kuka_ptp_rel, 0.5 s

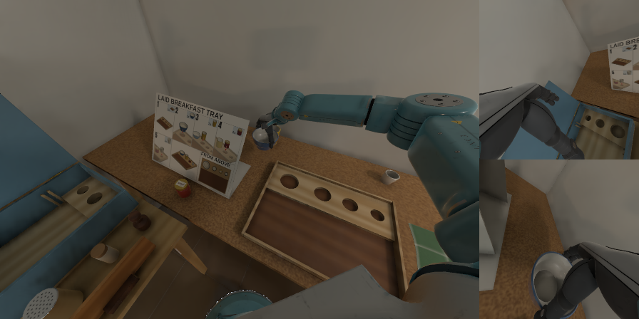R joints 96 47 -101 83 -119 48 -132, 646 -289 115, 1 -1 -100, 100 3 1, 96, tips 15 -14 121, 22 107 123, 5 101 126. L joints 136 66 -89 100 83 -96 46, 500 380 441, 0 0 -100, -97 -26 0, 96, tips 15 12 123, 21 -106 124, 4 -106 125. Torso joints 258. Base. Head -18 47. Camera 164 -24 552, 65 -21 -73, -30 -95 0

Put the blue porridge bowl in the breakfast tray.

R: PTP_REL {A1 1.27, A2 20.51, A3 0.38, A4 30.26, A5 -8.63, A6 7.88, A7 10.53}
R: GRIP(87.9)
